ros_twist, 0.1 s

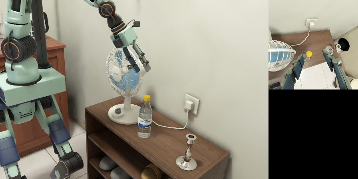R 383 387 356, 36 39 -85, 92 -2 38, 62. Camera 1116 -323 731, -66 61 -43, 66 75 5

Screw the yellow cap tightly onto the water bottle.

finished: true
